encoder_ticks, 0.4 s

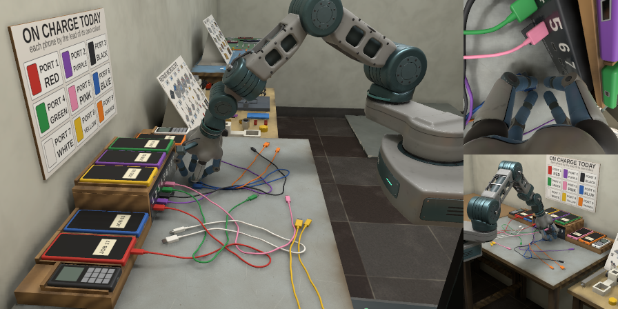R joints 61 -82 53 88 22 21 86, 654 -75 25, 37 -23 -90, 17 -93 31, 24, tips 0 -22 158, 21 0 158, 0 22 158, -22 0 158. Torso joints 594. Base. Camera 433 862 530, 11 -90 -42, -99 -12 0
2739,1116,2648,3052,2300,2288,3030,24,0,-22,158,21,0,158,0,22,158,-22,0,158,594,0,0,2048

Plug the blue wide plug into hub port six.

2739,1116,2648,3052,2300,2288,3029,11,0,-15,158,13,0,158,0,14,158,-15,0,158,594,0,0,2048
